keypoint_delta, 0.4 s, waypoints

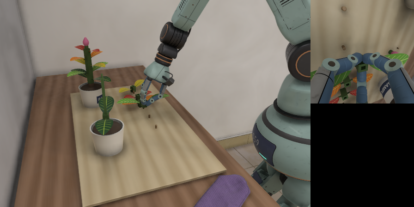R -34 413 830, -38 91 -15, -92 -37 10, 12, tips 0 -8 147, 6 5 147, -23 12 147. Base. Camera 499, 0 45 89, 100 0 0

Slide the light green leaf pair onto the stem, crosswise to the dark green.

R506397453483496509506505511t500502499i495500498m506497498
